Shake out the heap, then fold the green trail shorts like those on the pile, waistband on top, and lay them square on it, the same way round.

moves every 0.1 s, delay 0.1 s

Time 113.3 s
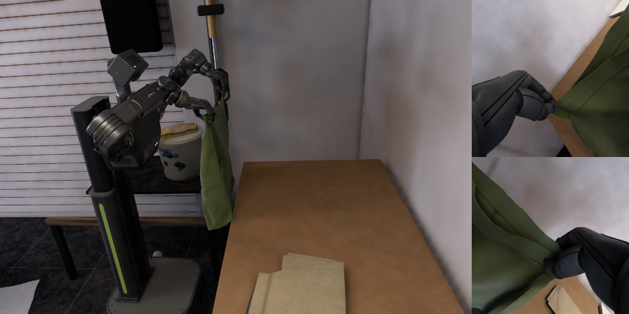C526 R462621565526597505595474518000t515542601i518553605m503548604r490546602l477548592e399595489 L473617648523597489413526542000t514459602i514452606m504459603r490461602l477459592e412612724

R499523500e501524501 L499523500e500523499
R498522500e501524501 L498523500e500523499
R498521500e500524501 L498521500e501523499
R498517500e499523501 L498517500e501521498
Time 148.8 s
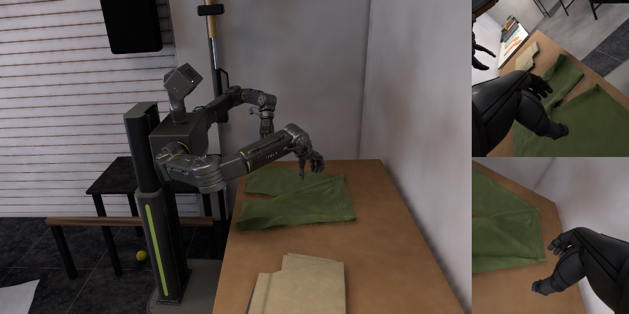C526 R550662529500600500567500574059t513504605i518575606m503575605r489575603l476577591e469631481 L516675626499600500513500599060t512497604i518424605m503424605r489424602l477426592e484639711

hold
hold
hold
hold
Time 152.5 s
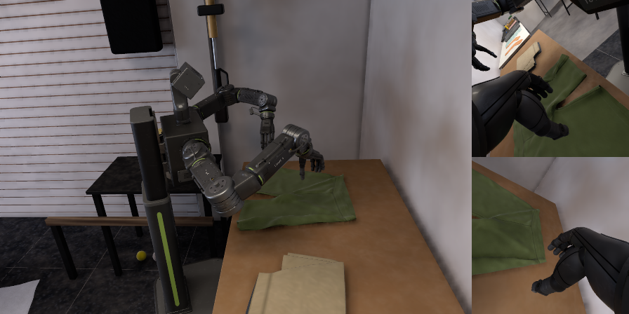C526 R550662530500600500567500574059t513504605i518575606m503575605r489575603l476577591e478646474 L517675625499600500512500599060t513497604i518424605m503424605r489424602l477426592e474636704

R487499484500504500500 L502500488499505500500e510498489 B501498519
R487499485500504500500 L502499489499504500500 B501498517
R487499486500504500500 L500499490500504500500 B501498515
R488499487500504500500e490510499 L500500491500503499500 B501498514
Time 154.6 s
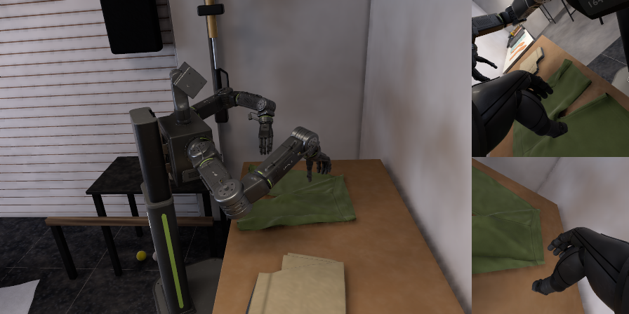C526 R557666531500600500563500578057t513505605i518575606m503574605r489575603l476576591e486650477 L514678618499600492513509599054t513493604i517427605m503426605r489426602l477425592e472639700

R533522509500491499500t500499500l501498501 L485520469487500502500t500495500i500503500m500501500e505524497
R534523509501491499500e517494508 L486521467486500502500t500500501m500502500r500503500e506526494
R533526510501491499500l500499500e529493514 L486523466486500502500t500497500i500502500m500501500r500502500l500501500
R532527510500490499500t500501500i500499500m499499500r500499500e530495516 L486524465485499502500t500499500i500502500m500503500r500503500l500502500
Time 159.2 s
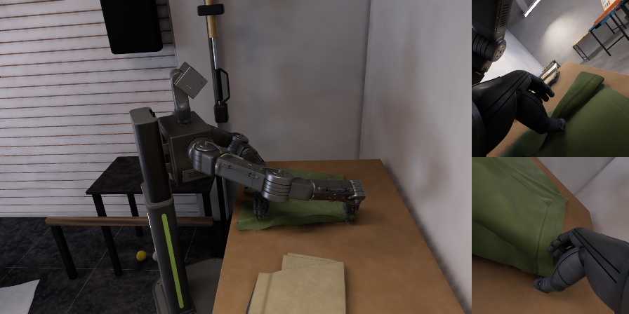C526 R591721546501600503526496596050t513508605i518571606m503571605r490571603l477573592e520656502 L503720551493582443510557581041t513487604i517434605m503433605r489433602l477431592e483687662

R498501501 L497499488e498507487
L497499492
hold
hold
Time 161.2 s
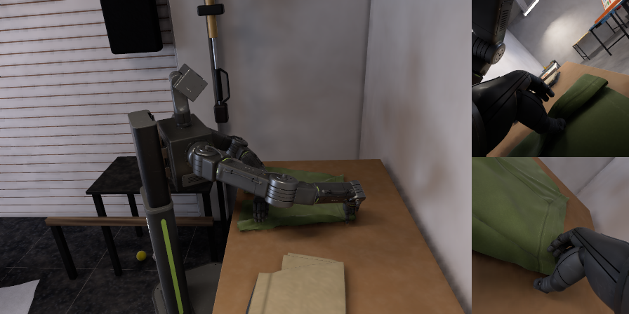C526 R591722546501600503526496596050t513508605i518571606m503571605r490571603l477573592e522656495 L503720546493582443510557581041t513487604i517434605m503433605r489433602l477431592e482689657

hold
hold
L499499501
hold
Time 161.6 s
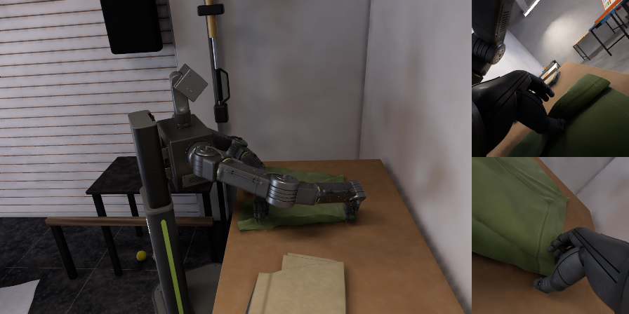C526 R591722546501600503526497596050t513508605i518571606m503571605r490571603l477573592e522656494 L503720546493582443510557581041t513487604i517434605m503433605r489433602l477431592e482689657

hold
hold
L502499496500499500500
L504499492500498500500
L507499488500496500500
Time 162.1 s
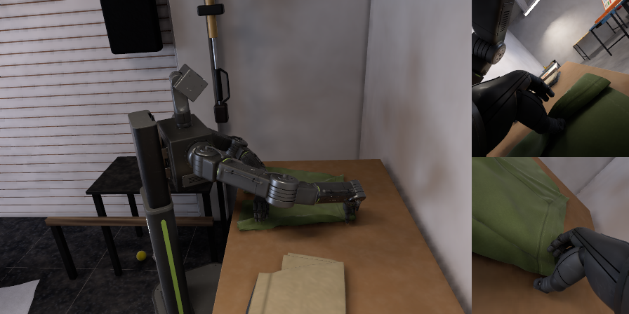C526 R591722546501600503526496596050t513508605i518571606m503571605r490571603l477573592e522656494 L503720546493582443510557581041t513487604i517434605m503433605r489433602l477431592e482689657

L509499487500496500500
L510498486500495500500
L512498485500495500500
L512497484500495499500e501503483
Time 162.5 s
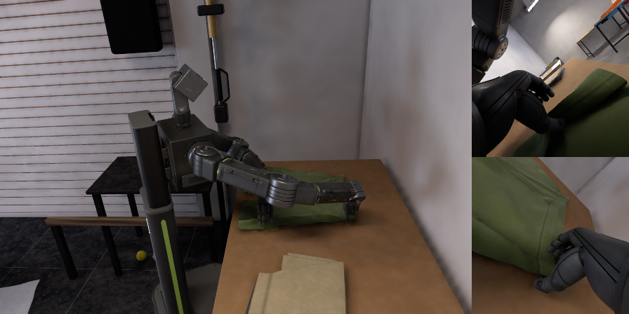C526 R591722546501600503526497596050t513508605i518571606m503571605r490571603l477573592e522656494 L507720541496582443506557582041t513488604i517434605m503433605r489433602l477431592e483689653

L513498483500494499500
L513497483500494500500
L514498482500494500500
L514498483500494500500
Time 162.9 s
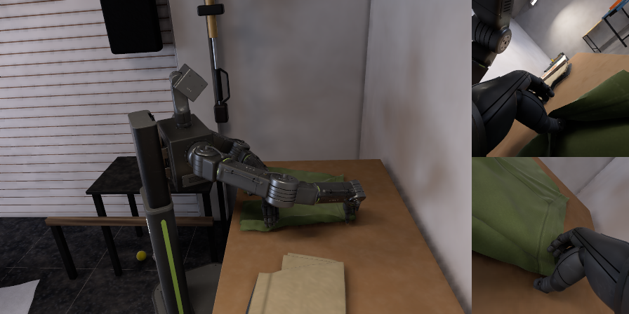C526 R591722546501600503526496596050t513508605i518571606m503571605r490571603l477573592e522656494 L513719535499582443500557582041t513488604i517434605m503433605r489433602l477431592e484689647

L514498483500494499500
L512498483500494499500
L512499483499494499500t500501500
L511499484499495500500
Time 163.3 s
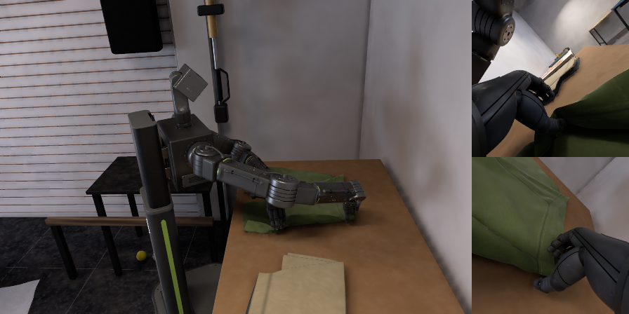C526 R591722546501600503526497596050t513508605i518571606m503571605r490571603l477573592e522656494 L518719529503582443495557582042t513488604i517434605m503433605r489433602l477431592e486688641

L510499485500495500500e498502482
L509499486500495500500t499500500
L507499488500495499500t499499500
L504499492
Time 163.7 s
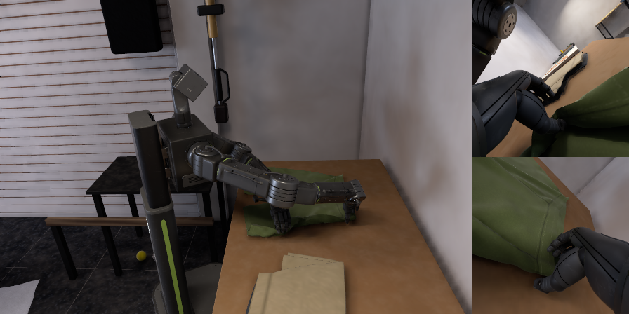C526 R591722546501600503526497596050t513508605i518571606m503571605r490571603l477573592e522656494 L522719524506582443490557581043t513489604i517434605m503433605r489433602l477431592e486688635

hold
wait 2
Lt500498500
Lt501498500
hold
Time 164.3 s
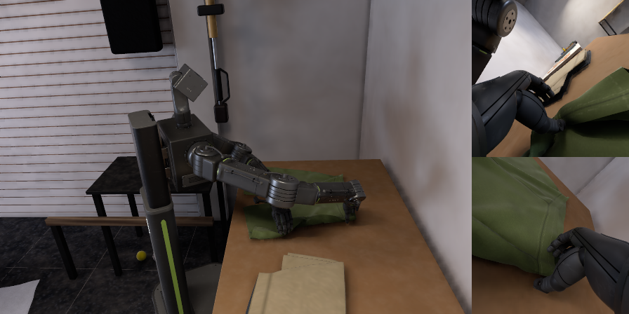C526 R591722546501600503526496596050t513508605i518571606m503571605r490571603l477573592e522656494 L523719523508582443489557581041t512488604i517434605m503433605r489433602l477431592e486687633

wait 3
L498492498
L498485495500499500500t500501500i500499500r500499500
L497477494e506489498
L497474496501499500500t500503500i500497500m500498500r500497500l500498500e506489499
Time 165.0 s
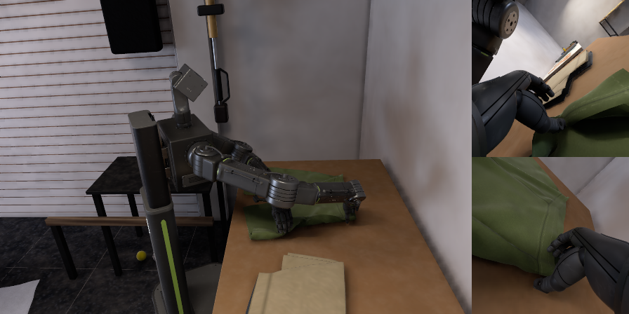C526 R591722546501600503526496596050t513508605i518571606m503571605r490571603l477573592e522656494 L523716522508582443488557581041t513487604i517434605m503433605r489433602l477431592e487686633

L495470499503499501500t500503500e507487501
L492468502506499501500m500498500l500498500e509481503
L488469504508500501500t500503500i500497500m500497500r500497500l500497500e510477503
L485473506510501500500i500498500r500498500
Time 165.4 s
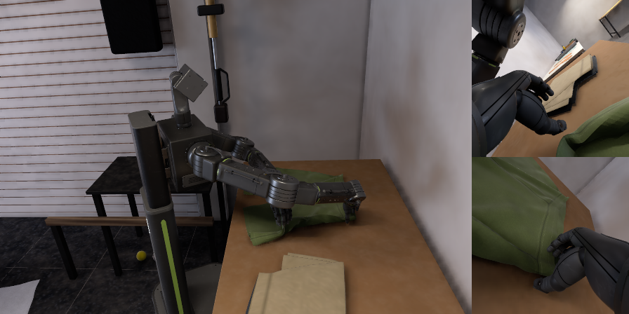C526 R591722546501600503526496596050t513508605i518571606m503571605r490571603l477573592e522656494 L522706521508584447487553583047t513490604i517431605m503431605r489430602l477429592e490681633

L483477509512503500500t500503500i500497500m500497500r500497500l500498500
L482480513513504501500l500499500
L481483517513504501500t500503500i500497500m500497500r500497500l500498500
L480485521513504501500
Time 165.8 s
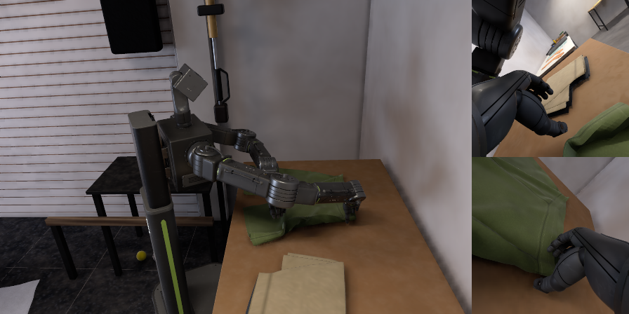C526 R591722546501600503526496596050t513508605i518571606m503571605r490571603l477573592e522656494 L516699525506591459489541590053t512493604i517428605m503428605r489427602l477426592e493672635

L479488523512504501500t500503500i500498500m500498500r500498500l500498499
L480491525512504501500i500498500m500498500r500498500
L480494524511504501500t500502500l500497499
L482496523510504501500
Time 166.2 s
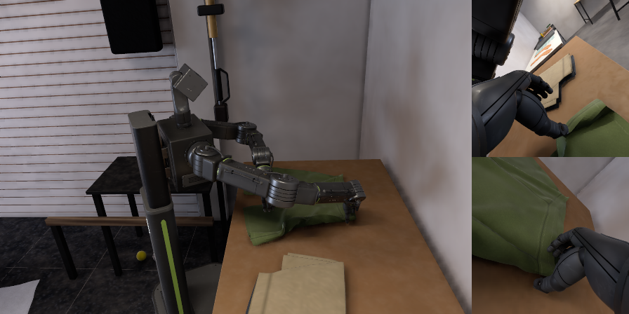C526 R591722546501600503526496596050t513508605i518571606m503571605r490571603l477573592e522656494 L510695532503596472492528596058t512496604i517425605m503425605r489425602l477426592e495664639

L487497516
hold
hold
hold
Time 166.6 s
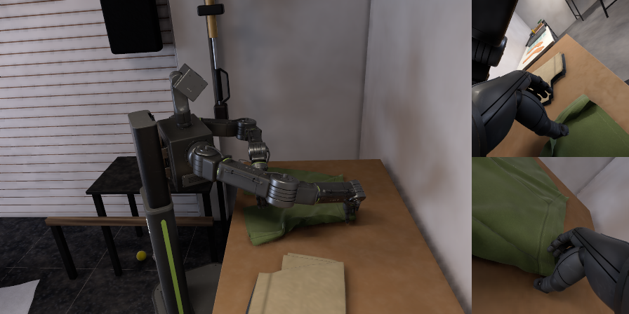C526 R591722546501600503526496596050t513508605i518571606m503571605r490571603l477573592e522656494 L506694537501598479495521598059t512497604i518425605m503425605r489424602l477423591e496661643

hold
L497504494t500501500i500499500m500499500r500499500l500499500
L495508488501499500500t500502500i500498500m500497500r500498500l500498499
L493512482501498500500t500502500i500498500r500498500
L492514480502497500500t500503500i500498500r500498500
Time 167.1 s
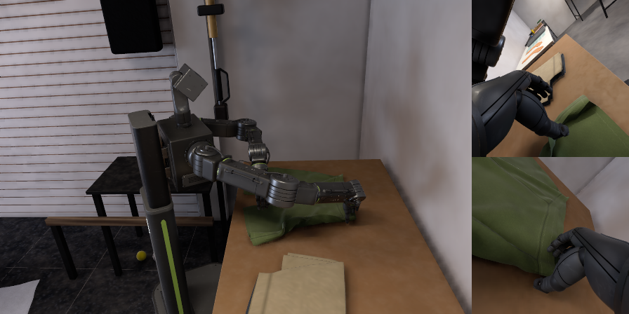C526 R591722546501600503526497596050t513508605i518571606m503571605r490571603l477573592e522656494 L505696536501598479495521598061t512497605i518424605m503424605r489423602l477422591e496661641

L492517480501497500500i500498500m500498500r500498500l500497499
L492519481501497500500t500503500i500497500m500498500r500497500l499496498
L493522484501496499500m500498500e494521481
L494523487e492528484
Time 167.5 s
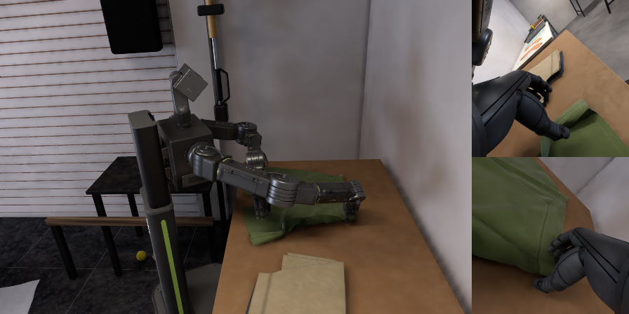C526 R591722546501600503526496596050t513508605i518571606m503571605r490571603l477573592e522656494 L503701529501598481491519598067t512501605i518421605m503421605r489421602l477421590e495663634

L495524491501497499500e490533488
L496525493e488534490
L497525496e487534492
L497526497500500500500e485534494
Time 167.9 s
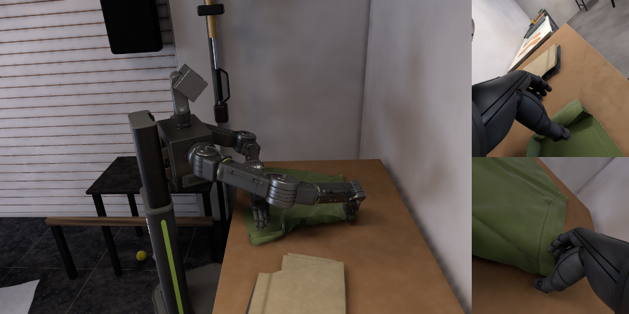C526 R591722546501600503526496596050t513508605i518571606m503571605r490571603l477573592e522656494 L502710525502598483488517598070t512502604i518420605m503420605r489419602l477422590e493673629

L497524499e485531495
L498522499e488523496
L498514500
hold
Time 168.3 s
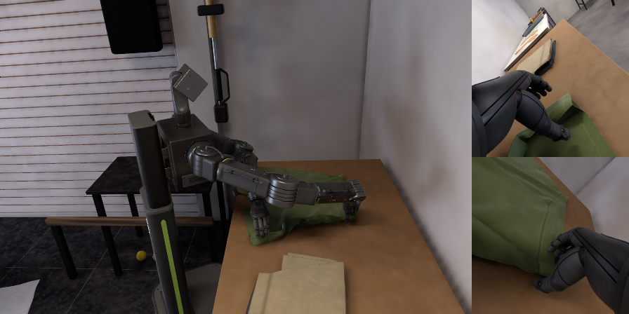C526 R591722546501600503526496596050t513508605i518571606m503571605r490571603l477573592e523656494 L502718524502598483488517598070t512502604i518420605m503420605r489419602l477422590e488684627

hold
hold
L499501500500501500500t500503500i500497500m500497500r500497500l500495498
L499502500501502500500t500505500i500495500m500495500r500495500l500494497e503493498
L499503500m500495500l499494497e505490498
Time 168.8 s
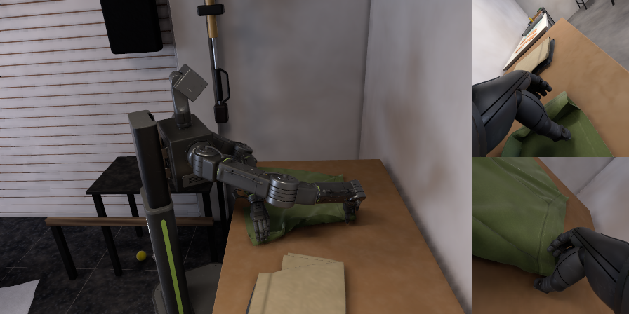C526 R591722546501600503526496596050t513508605i518571606m503571605r490571603l477573592e523656494 L502720523502598483488517598071t512503605i518419605m503419605r489419602l477421590e487685627

L499503500e505490498
Le503494499
Lt500497500i500503500m500503500r500503500l499500500
Lt500496501i500502501m500501500
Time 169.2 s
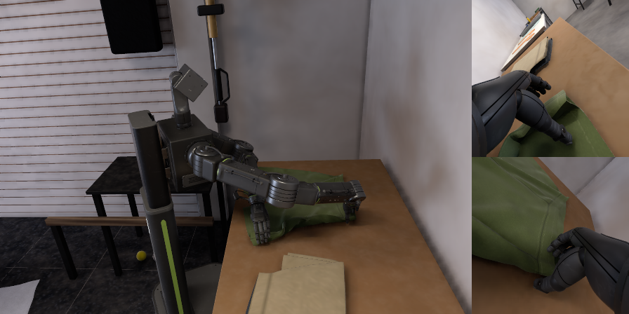C526 R591722546501600503526496596050t513508605i518571606m503571605r490571603l477573592e523656494 L502722523501599484490516598080t512507604i518415605m503414605r489415602l477417589e489682627

Lt500490502i500505501m500503500r500506500l500502501e497506500
L499500502t500496500i500504500m500504500r500504500l500502501
Lt500496499i500505499m500508500r500505500l500504501
L498500502t500496499i500506499m500505500r500505500l500504502e497505501
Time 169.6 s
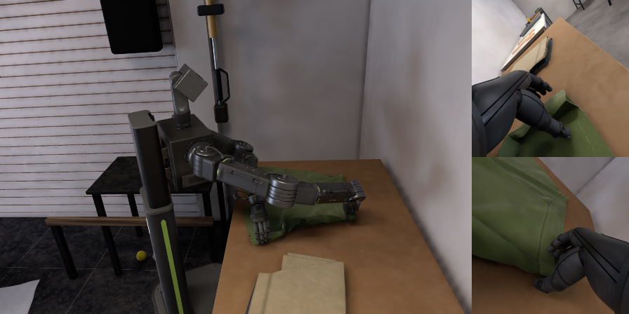C526 R591722546501600503526496596050t513508605i518571606m503571605r490571603l477573592e522656494 L502722523501599484490516598067t512499606i518420606m503418605r489420602l477420590e488683627

L498500502t500498499i500504499m500505500r500505500l500504501e496507500
L498500502t500497500i500505500m500505500r500505500l500505501e495509500
L499500502t500494500i500505500m500507500r500505500l500506500e495509500
L499500502t500496500i500506500r500505500l500505500e496507500
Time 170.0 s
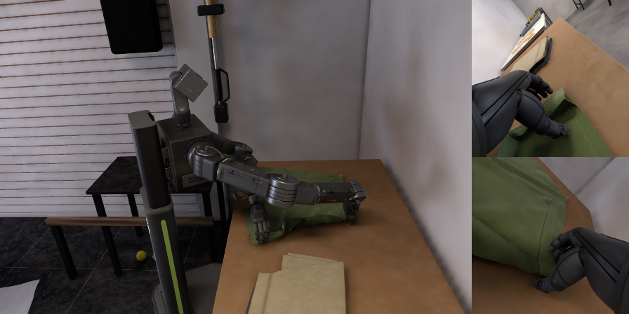C526 R591722546501600503526496596050t513508605i518571606m503571605r490571603l477573592e522656494 L502722524501599484490516598058t513496605i517426605m503425605r489426602l477426592e487685627

L498500502t500494500i500507500m500507500r500507500l500505500
L498500502t500491500l500505500
Lt500489500i500507500m500507500r500507500l500505500
L499500502t500490500l500505500
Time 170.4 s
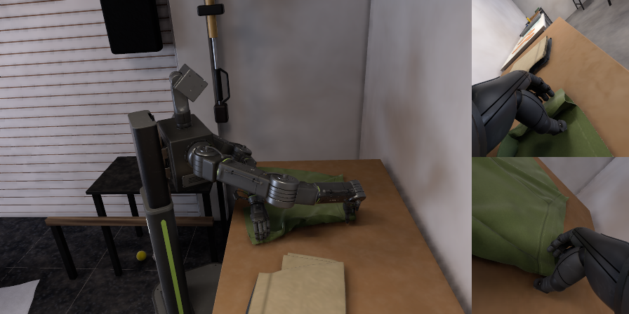C526 R591722546501600503526496596050t513508605i518571606m503571605r490571603l477573592e522656494 L501722524501599484490516598042t513489605i517434605m503433605r489434602l477433592e486687628

L499500502t500495500i500507500m500507500r500507500l500505500
L499500502t500496500l500505500
L499500502t500495500i500507500m500507500r500507500l500505500
L499500502m500505500r500505500l500505500
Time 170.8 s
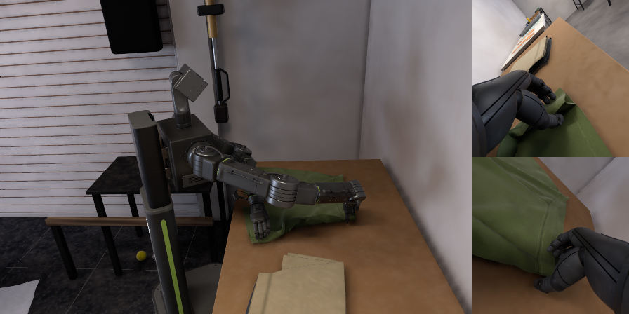C526 R591722546501600503526496596050t513508605i518571606m503571605r490571603l477573592e523656494 L501722525501599484490516598026t513480605i517441605m503441605r489441602l477440592e486687628

L499500502t500495500i500505500m500505500r500505500l500505500
L498500502t500495500i500505500m500505500r500505500l500505500
L498500502t500494500i500505500m500505500r500505500l500505500
Lt500494500i500505500m500505500r500506500l501505500
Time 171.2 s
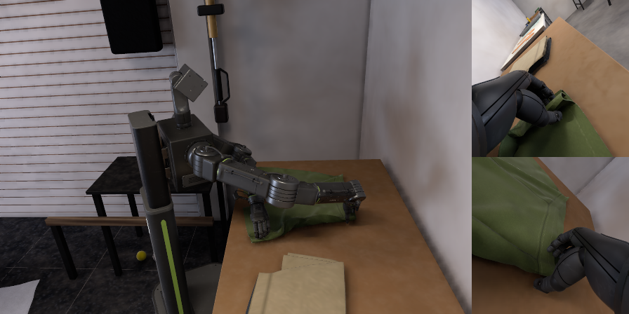C526 R591722546501600503526496596050t513508605i518571606m503571605r490571603l477573592e523656494 L501723525501599484490517598014t513474605i517448605m503447605r489447602l476446592e486688628

L499500501t500494500i500505500m500506500r500506500l501505500
Lt500494500i500505500m500506500r500506500l500505500
Lt500494500i500506500m500506500r500506500l500505500
Lt500493499i500506499m500506499r500506500l500505500
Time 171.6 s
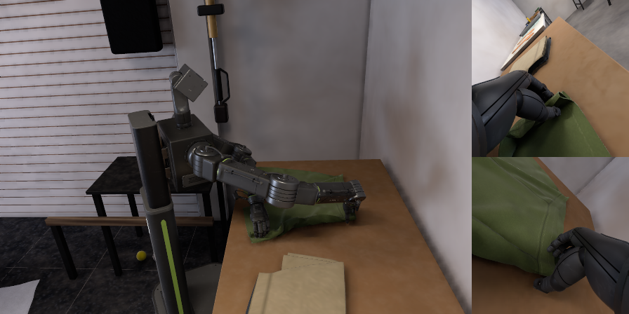C526 R591722546501600503526496596050t513508605i518571606m503571605r490571603l477573592e522656494 L501723526501599484490516598002t513468605i517453606m503454606r489455603l477452592e486688629

Lt500491498i500508498m500507499r500506500l500505500
Lt500489497i500506498m501503498l500505500
Lt501480493i499511496m501505497
Lt503471489i498515494m501507496
